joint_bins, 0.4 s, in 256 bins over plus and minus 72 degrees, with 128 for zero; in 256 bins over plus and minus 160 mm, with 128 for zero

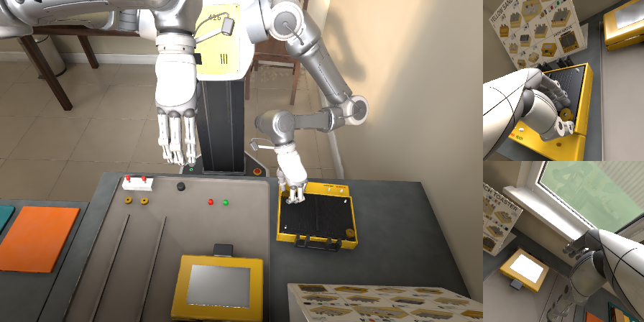R joints 106 39 -67 98 -104 94 -100, 562 37 442, 0 0 -100, 100 0 0, 104, tips 9 -10 133, 25 112 135, 7 113 135, -11 113 131. L joints 9 45 -46 139 -1 -107 88, 440 270 67, 0 -1 -100, -85 -53 0, 29, tips 15 -28 134, 26 -73 135, 7 -73 135, -11 -44 71. Torso joints 722. Base. Camera 949 150 836, -64 -3 -77, -4 100 0

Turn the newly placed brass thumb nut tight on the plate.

128 128 128 128 128 128 128 255 128 128 128 128 128 128 128 128 128 128 128 128 128 128 128 128 128 128 128 51 129 128 128 128 134 128 128 133 128 128 128 128 128 128 128 128
